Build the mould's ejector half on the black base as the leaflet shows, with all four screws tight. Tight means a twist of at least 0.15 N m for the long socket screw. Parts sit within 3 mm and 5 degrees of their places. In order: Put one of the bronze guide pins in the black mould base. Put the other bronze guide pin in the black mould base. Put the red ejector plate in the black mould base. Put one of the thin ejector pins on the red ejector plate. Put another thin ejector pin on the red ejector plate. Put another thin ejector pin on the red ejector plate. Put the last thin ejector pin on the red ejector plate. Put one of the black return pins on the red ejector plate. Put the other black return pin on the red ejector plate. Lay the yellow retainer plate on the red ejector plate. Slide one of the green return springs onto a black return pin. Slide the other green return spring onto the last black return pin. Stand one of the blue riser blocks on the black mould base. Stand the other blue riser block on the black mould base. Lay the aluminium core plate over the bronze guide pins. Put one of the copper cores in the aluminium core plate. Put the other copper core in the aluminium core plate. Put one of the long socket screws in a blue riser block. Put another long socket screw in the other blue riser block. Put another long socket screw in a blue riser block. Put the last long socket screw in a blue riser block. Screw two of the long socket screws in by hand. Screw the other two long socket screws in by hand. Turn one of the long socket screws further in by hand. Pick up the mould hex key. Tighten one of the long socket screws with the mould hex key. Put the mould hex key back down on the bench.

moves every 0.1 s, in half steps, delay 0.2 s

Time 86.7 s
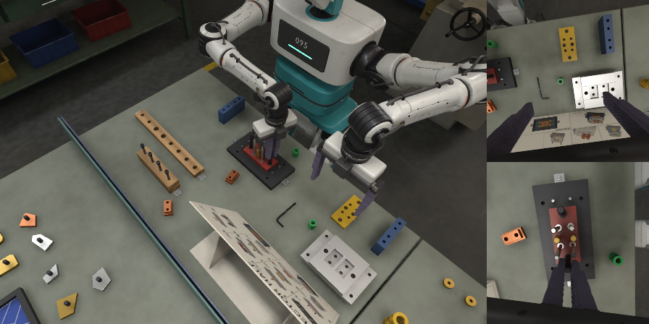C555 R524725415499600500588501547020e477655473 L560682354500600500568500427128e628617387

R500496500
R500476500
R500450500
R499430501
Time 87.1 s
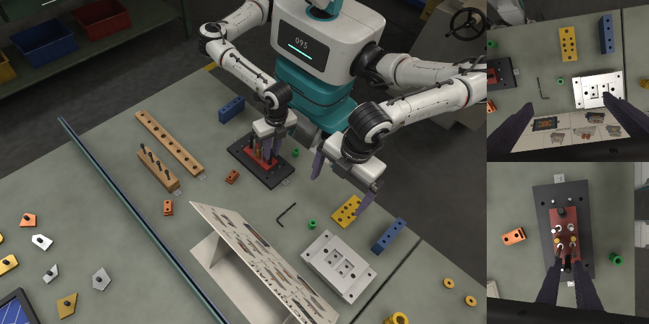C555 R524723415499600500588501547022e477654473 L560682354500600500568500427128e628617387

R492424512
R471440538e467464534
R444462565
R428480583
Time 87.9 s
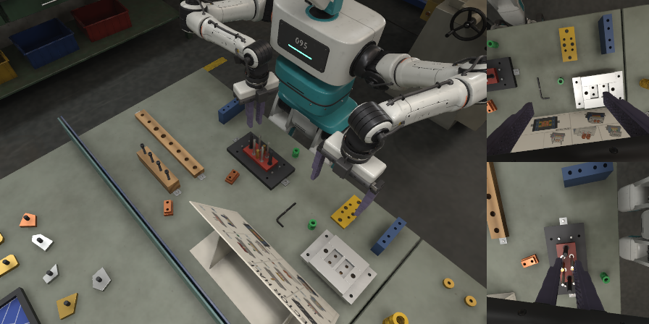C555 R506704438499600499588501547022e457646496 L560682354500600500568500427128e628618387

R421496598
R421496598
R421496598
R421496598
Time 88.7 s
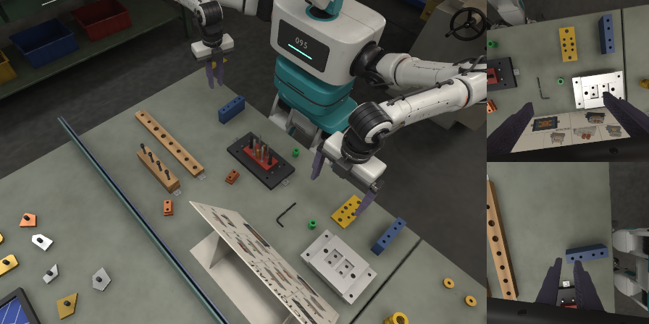C555 R472702481500600499588501547022e447651550 L560682354500600500568500427128e628617387

R421496598
R419496597501500501500
R419496597
R423494595
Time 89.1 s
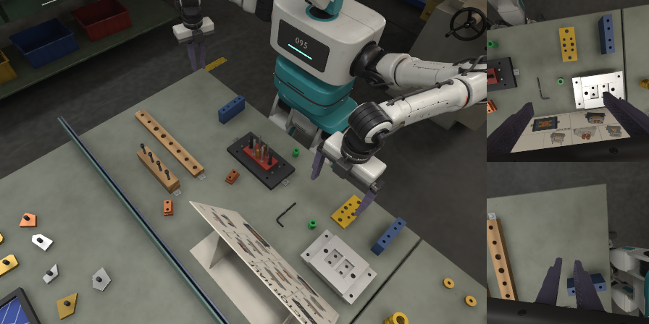C555 R455701502500600499588500547022e455656574 L560682354500600500568500427128e628617387

R427494588
R440496570
R456498552
R476500530
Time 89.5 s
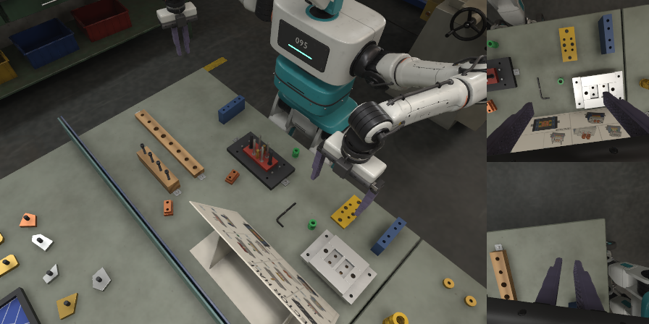C555 R440699520500600499588500547022e464658587 L560682354500600500568500427128e628617387

hold
hold
hold
hold
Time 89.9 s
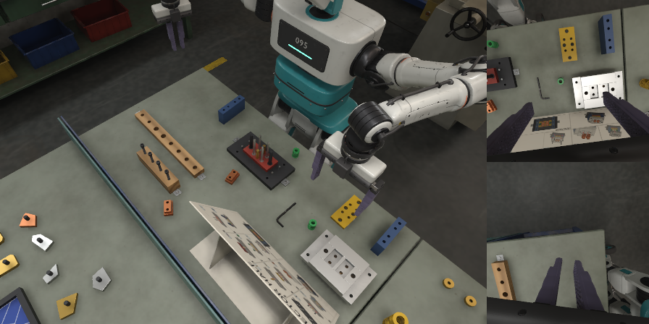C555 R437699524500600499588500547022e466659588 L560682354500600500568500427128e628617387

hold
L503500500
L507498498500498500500
L514496496
L521494495499496499500e515496508
L529494494496494499500e519494512
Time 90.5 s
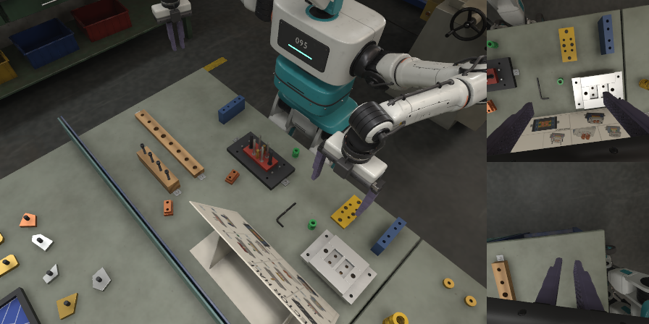C555 R437699524500600500588500547022e466659588 L561682354500600500569500428128e629618387

L534492495496492499500e525498514
L539492495499492499500e529502513
L545492495499490499500e532504515
L552494496499490499500e536504519
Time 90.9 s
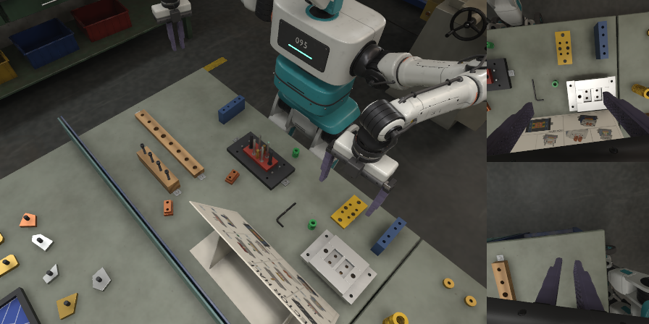C555 R437699524500600500588500547022e466659588 L568680352500600498572498431128e635617390

L555494498500488500500e539508519
L555496501500488500500e542512519
L555502504500488500500e542516519
L556506507500490500500e541518520
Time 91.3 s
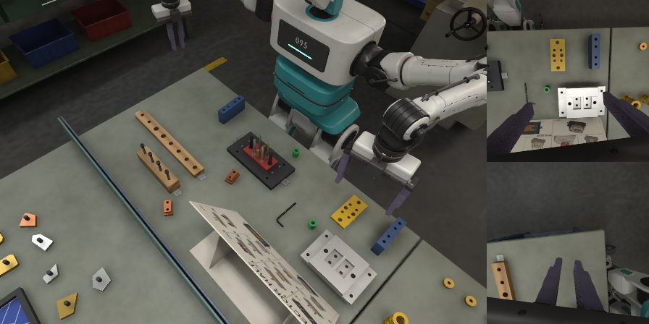C555 R437699524500600500588500547022e466659588 L579679351500600497578498437128e644620394

L554510511503490500500e542524519
L549514514504490501500e541528518
L545518516504492501500
L539522519506494503500
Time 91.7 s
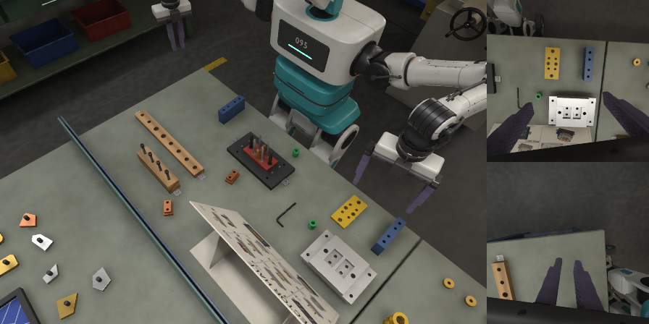C555 R437699524500600500588500547022e466659588 L591681353499600498583500444128e654625398

L531524522506494503500e532540510
L524526524506496503500e526540507
L517528523506500503500e521544503
L508528524506502503500e517544499
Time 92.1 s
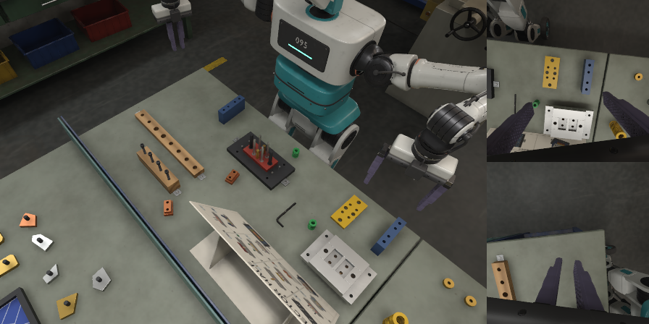C555 R437699524500600500588500547022e466659588 L599686357496600501585504448128e661634401

L501528525507504501500e511544494
L496526526506506503500e507548490
L490524523504508501500e504548487
L487522521503510500500e499542486
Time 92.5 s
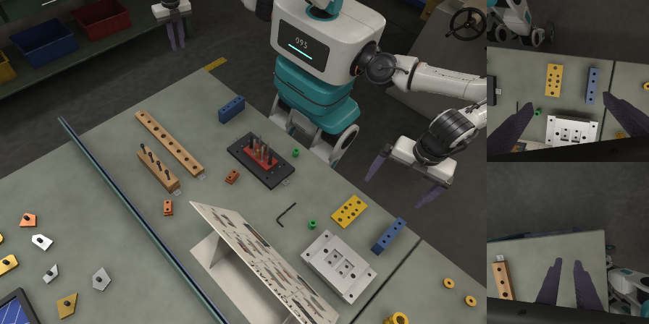C555 R437699524500600500588500547022e466659588 L600692363494600506584508446128e664644400

L484518521503510500500e493536483
L481514521500510500500e491532484
L480512517499512499500e490532481
L481510515499512499500e488526481
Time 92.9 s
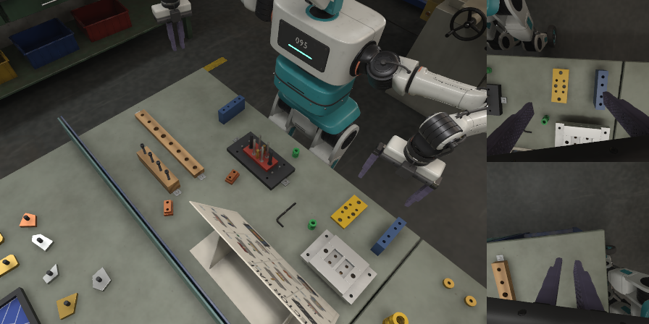C555 R437699524500600500588500547022e466659588 L597696367494599508580510441128e663652397

L480506514499512499500e486518482
L482504514497510497500e486514482
L484500509494510497500e486510482
L486500506494510497500e486508485
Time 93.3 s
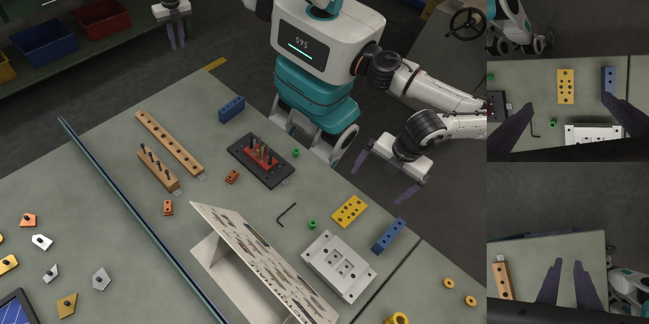C555 R437699524500600500588500547022e466659588 L593698371496600507574508433128e660657393

L486500506497508497500e489506485
L488498505497508497500e488504487
L490498505496508499500e491502489
L493498505496506499500
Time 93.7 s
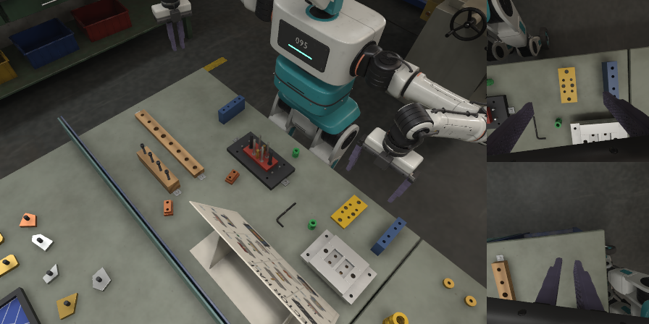C555 R437699524500600500588500547022e466659588 L590698372498600503570504428128e658658390

L496498502497504497500
L496498502
hold
hold
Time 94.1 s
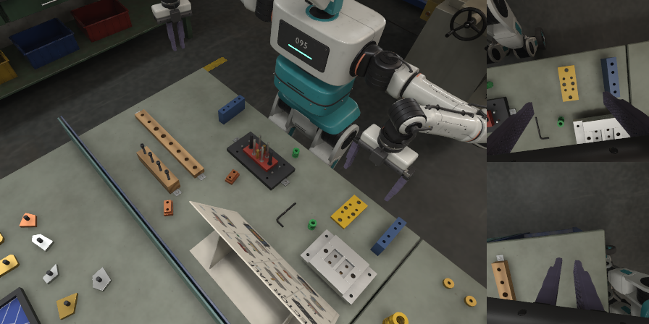C555 R437699524500600500588500547022e466659588 L589697373500600500567500425128e656659389

hold
L500522500499500501460
L500550500499500501460
L500576500499500499460
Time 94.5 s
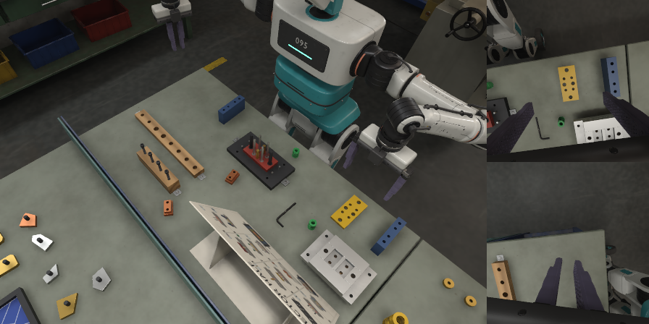C555 R437699524500600500588500547022e466659588 L588699373500600500567500425128e657659389

L499596499
L500606500499502501468
L501606499
L500594500
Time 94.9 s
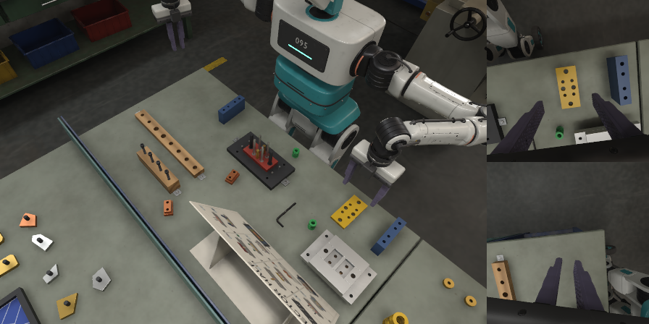C555 R437699524500600500588500547022e466659588 L588719373500600500566500425078e660658393

L500580500
L500558500
L500538500
L500520500
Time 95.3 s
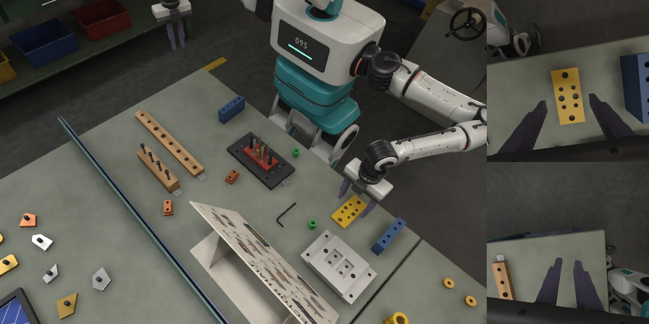C555 R437699524500600500588500547022e466659588 L588737373500600500566500425078e660658393

hold
hold
hold
L500510497
L501522496501498499500
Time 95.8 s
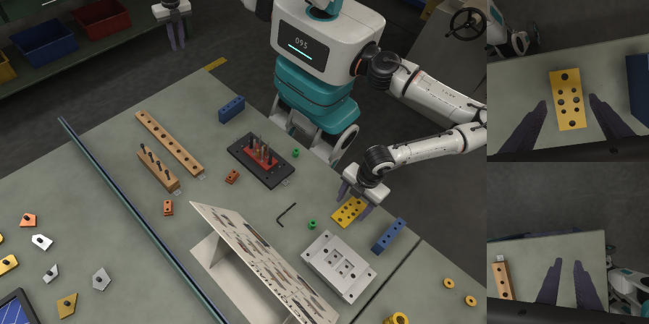C555 R437699524500600500588500547022e466659588 L588739373500600499566500425078e660658393

L500526497
L499520499
L500512500
hold
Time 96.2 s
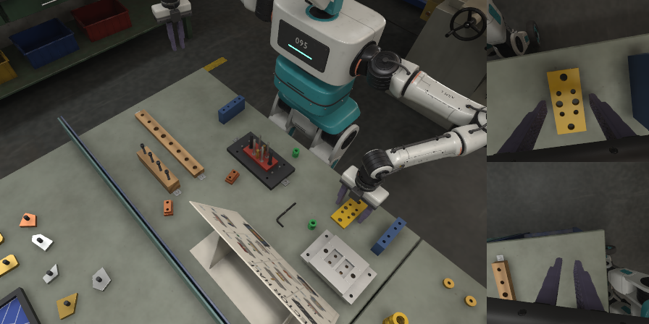C555 R437699524500600500588500547022e466659588 L588743373500600500567500426078e659659391

hold
L500500500500500500460
L500500500500500500460
L500500500500500500460
L500500500500500500460
